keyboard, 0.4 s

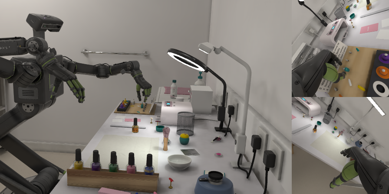R -296 252 1115, 0 100 0, 100 0 -9, 96, tips 15 -12 123, 21 106 124, 4 106 125, -13 107 122, -28 104 102. L -8 394 1766, 1 100 1, -71 0 70, 14, tips 15 -27 124, 15 -67 126, 7 -44 74, -10 -40 66, -21 -39 60. Base. Camera 455, 1 21 98, 100 -3 0

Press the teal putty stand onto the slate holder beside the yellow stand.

L> d1 f25 s2 x1
